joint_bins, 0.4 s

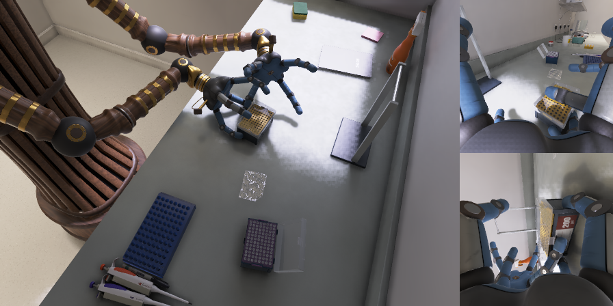R joints -7 51 -82 75 -29 -87 -42, 804 212 74, 98 -12 -18, -4 72 -69, 147, tips 0 -83 179, 83 -7 179, -8 84 179, -83 0 179. L joints 31 33 -16 71 -86 75 -122, 867 257 132, 52 -85 -3, -60 -39 70, 195, tips 0 137 159, 137 0 162, 0 -137 162, -140 -2 160. Torso joints 369. Camera 1002 -414 823, -22 50 -84, 91 42 1

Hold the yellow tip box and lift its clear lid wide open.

128 128 128 128 128 128 128 172 128 128 128 128 130 128 128 128 128 128 128 128 128 128 128 130 127 127 131 255 128 128 128 128 128 128 128 128 128 129 129 129 128
